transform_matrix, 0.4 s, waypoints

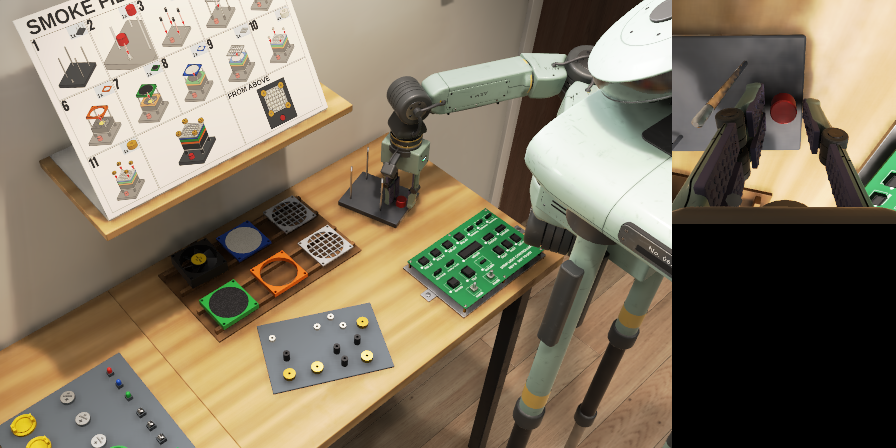R 578 34 44, -1 -1 -100, -93 -36 1, 32. Base. Camera -254 884 1164, 54 -44 -71, -62 -78 1
matrix: 0.359 -0.933 -0.011 0.578 -0.933 -0.359 -0.005 0.034 0.001 0.012 -1.000 0.044; gripper: 0.032
base: 0.000 0.000 0.000

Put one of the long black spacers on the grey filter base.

matrix: 0.359 -0.933 -0.012 0.578 -0.933 -0.359 -0.006 0.034 0.001 0.013 -1.000 0.053; gripper: 0.034
